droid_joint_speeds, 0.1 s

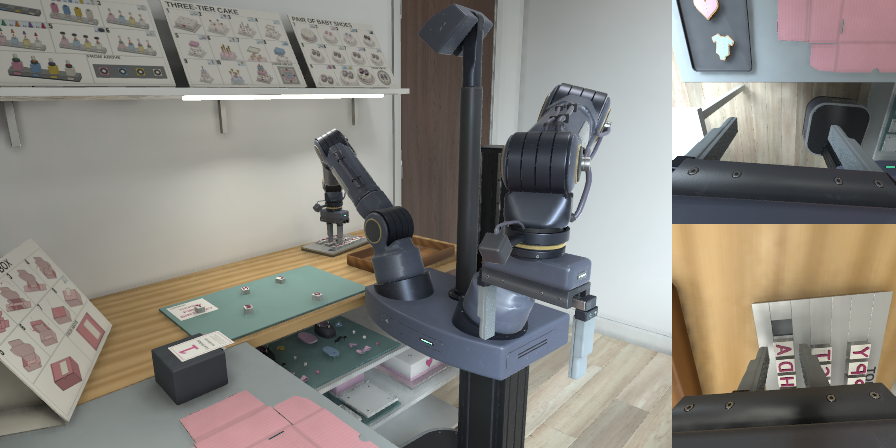R joints 88 30 -32 77 27 60 -139, -89 -686 853, 0 0 -100, 24 -97 0, 36. L joints 21 14 -3 75 -18 83 -23, 421 462 1052, 0 0 -100, 0 -100 0, 110. Torso joints 467. Base. Camera 902 755 1339, -55 -80 -23, -82 58 -4

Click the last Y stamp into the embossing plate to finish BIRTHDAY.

[-0.72, -0.38, -0.38, 0.42, -0.15, -0.04, 0.31, 0.67, 0.00, 0.00, 0.00, 0.02, 0.00, -0.02, 0.00, 0.00, 0.006, 0.000, 0.000, 0.00]
